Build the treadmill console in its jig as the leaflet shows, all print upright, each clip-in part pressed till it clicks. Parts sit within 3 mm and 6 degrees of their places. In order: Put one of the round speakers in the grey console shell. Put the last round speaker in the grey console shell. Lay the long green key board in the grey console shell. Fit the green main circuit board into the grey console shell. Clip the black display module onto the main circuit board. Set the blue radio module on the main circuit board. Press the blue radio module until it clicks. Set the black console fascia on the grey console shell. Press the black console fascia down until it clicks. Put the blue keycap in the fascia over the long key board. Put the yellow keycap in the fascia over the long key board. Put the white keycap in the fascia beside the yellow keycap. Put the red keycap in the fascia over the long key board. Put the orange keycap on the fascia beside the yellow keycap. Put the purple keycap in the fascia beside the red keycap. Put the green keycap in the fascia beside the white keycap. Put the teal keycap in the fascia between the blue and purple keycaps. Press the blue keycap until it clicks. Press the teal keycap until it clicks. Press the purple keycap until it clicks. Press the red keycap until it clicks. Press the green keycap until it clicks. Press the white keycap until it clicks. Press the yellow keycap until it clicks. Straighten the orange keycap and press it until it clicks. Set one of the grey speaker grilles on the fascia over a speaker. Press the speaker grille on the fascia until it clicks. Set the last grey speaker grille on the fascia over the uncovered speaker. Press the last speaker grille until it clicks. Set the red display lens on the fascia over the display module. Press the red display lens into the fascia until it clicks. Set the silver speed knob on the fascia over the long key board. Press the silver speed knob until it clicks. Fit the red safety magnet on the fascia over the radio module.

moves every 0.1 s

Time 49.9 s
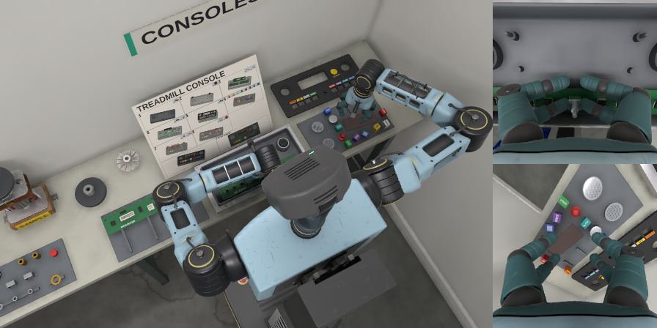C567 R590825434501600500408501539048t519468631i519532631m481532631r481468631e644755381 L510855393488597521589501546012t519514609i519486609m481486609r481514609e450792344

Lm500501492r500498492
Lm500500495r500499495
Lm500499497r500501497
Lm500498499r500502499
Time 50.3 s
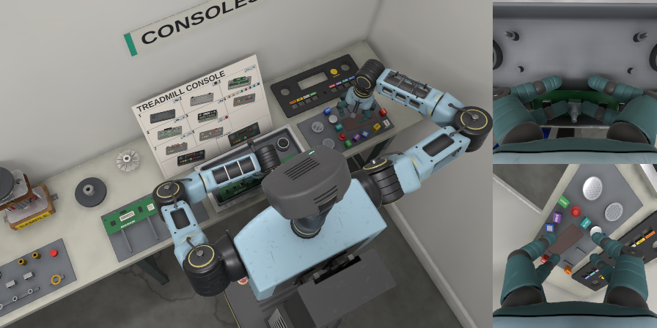C567 R590825434501600500408501539048t519468631i519532631m481532631r481468631e644755381 L510855393488597521589501546030t519523609i519477609m481484604r481516603e450792344

Lm500497501r500503501
Lm500496502r500504502
Lm500494504r500506504
Lm500495505r500505505
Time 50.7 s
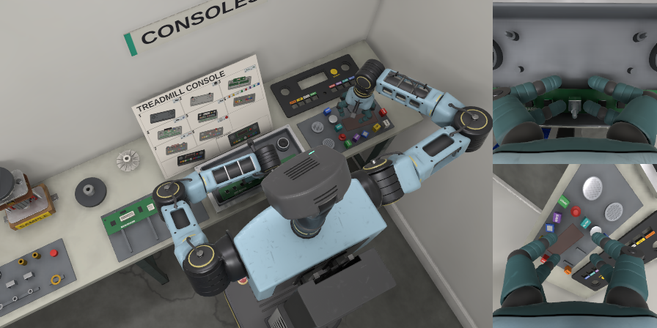C567 R590825434501600500408501539048t519468631i519532631m481532631r481468631e644755381 L510855393488597521589501546031t519523609i519476609m481479606r481520606e450792344

Lm500496504r500504504
hold
L500492499
L500479499
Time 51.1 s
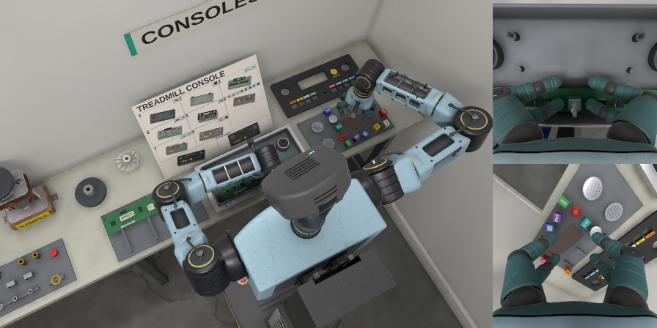C567 R590825434501600500408501539048t519468631i519532631m481532631r481468631e644755381 L510853393488597521589501546031t519523609i519476609m481477609r481523609e450792344

L498464498500501500500
L495453497500502500500
L481455491499508500500
L460467483497517499500
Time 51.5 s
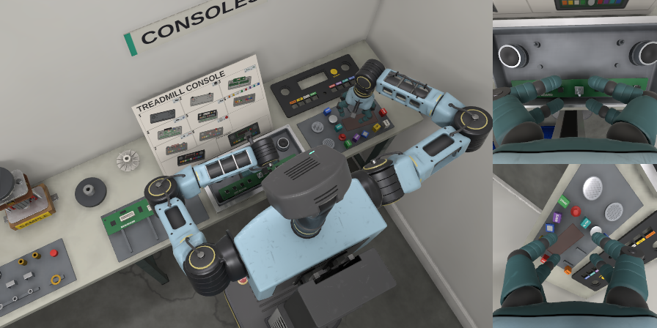C567 R590825434501600500408501539048t519468631i519532631m481532631r481468631e644755381 L507839392489597522591501541031t519523609i519476609m481477609r481523609e446787345

L439482476495525499500
L426493471494530498500
L420498468494533499500t500499499i500502499m500502499r500498499
L419500467494534499500t500495497i500507496m500507496r500493496
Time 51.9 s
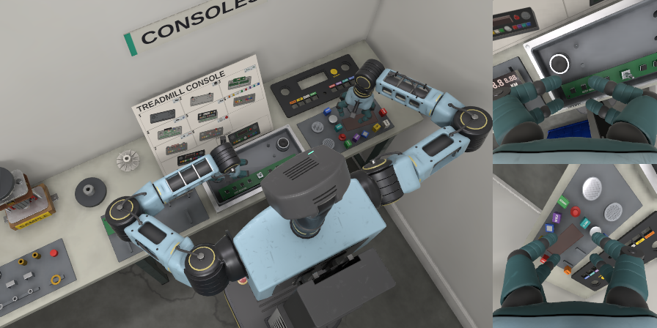C567 R590825434501600500408501539048t519468631i519532631m481532631r481468631e644755381 L482836382498598518600501507030t519523609i519477609m481477609r481523609e425780328

L419500467494534500500t500498499i500503499m500503499r500497499
L420500467494534501500t500494497i500508496m500508496r500492496
L419500467495534501500t500501502i500498502m500498502r500502502
L419500467495534502500i500498502
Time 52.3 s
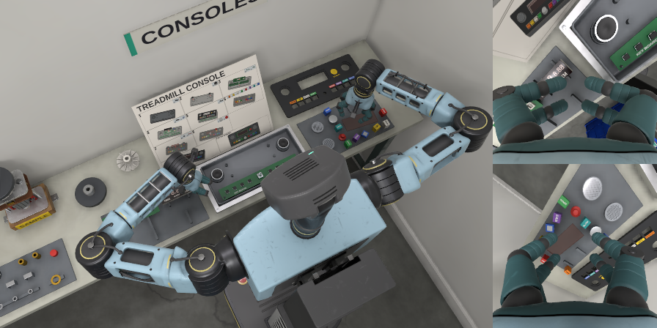C567 R590825434501600500408501539048t519468631i519532631m481532631r481468631e644755381 L454836371504599512594501466021t519519608i519482607m481482607r481518607e413771303

L419500468495534502500
L420500468495534503500
L421500468495534504500
L423501469495533504500
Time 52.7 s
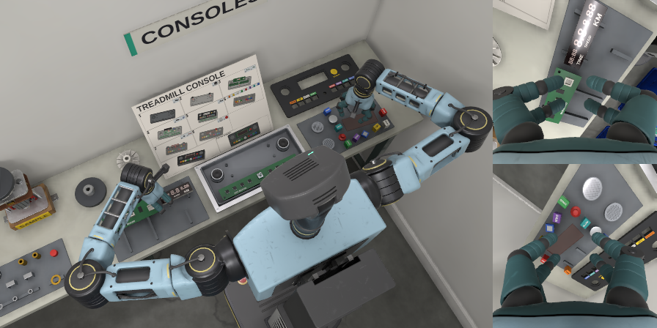C567 R590825433501600500408501539048t519468631i519532631m481532631r481468631e644755381 L426836361504600505573501431026t519521609i519479609m481479609r481521609e412765286

L429504471496530504500
L438509474496526504500
L454518480497520504500
L472527487498512503500
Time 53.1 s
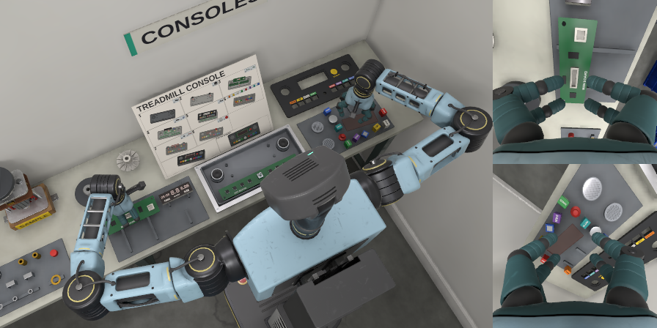C567 R590825433501600500408501539048t519468631i519532631m481532631r481468631e644755381 L406840353501600500549500413026t519521609i519479609m481479609r481521609e412764279

L486530494499506502500
L495526497
L499517499
hold
